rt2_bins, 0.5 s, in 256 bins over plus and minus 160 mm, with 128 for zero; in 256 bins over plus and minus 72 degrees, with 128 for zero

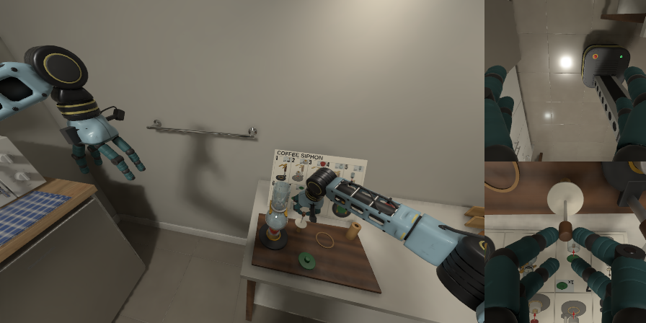R 627 -146 943, 34 -1 -94, 1 100 0, 12, tips 19 -14 131, 19 15 131, -19 14 131, -19 -14 131. L 403 407 1230, 0 0 -100, 0 -100 0, 112, tips 19 66 131, 19 -66 131, -19 -66 131, -19 66 131. Base. Camera 141 19 1473, 81 16 -56, 20 -98 0

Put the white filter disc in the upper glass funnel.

0 128 128 128 128 128 128 255 128 151 114 128 96 105 128 97 106 128 160 105 128 128 128 128 128 128 0 128 128 128 128 128 128 128 128 128 128 128 128 128 128 128
